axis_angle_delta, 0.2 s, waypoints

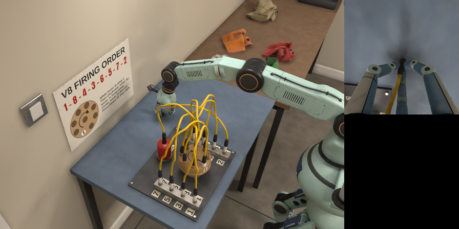R 722 62 850, 15 6 -99, -41 -91 -12, 10, tips 0 -13 146, 12 7 146, -9 7 146. Base. Camera 118 1008 1904, 37 -63 -69, -86 -51 1

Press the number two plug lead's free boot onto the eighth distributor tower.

position: -0.1 0.0 2.2; rotation: -0.38 -0.23 0.89 2.2; gripper: 0.0; thumb: 0.0 1.8 -1.0; index: -2.2 -1.3 -1.6; middle: 1.8 -1.3 -1.3
